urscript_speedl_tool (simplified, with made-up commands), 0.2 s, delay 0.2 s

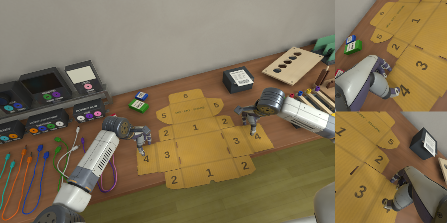R 252 714 520, 3 97 -22, -14 22 96, 34, tips 15 13 124, 15 80 125, 6 44 75, -10 40 66, -21 39 60. L -193 714 458, 6 96 -26, -28 -24 -93, 34, tips 15 -13 125, 15 -80 125, 6 -44 74, -10 -40 66, -22 -39 60. Base. Camera 736, -10 73 67, 99 14 0

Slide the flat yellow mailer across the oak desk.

right: speedl(in_tool([0.001, -0.072, 0.017, -0.02, -0.02, -0.13]), a=5)
right: rq_move(167)
right: set_thumb([0.000, 0.000, 0.000])
right: set_index([-0.006, 0.000, 0.000])
right: set_middle([0.000, 0.000, 0.000])
right: set_ring([0.000, 0.000, 0.000])
right: set_little([0.000, 0.000, 0.000])
left: speedl(in_tool([0.053, 0.127, 0.040, 0.00, -0.01, -0.14]), a=5)
left: rq_move(166)
left: set_thumb([0.000, 0.000, 0.000])
left: set_index([0.000, 0.000, 0.000])
left: set_middle([0.000, 0.000, 0.000])
left: set_ring([0.000, 0.000, 0.000])
left: set_little([0.000, 0.000, 0.000])
set_base([0.000, 0.000, 0.00])
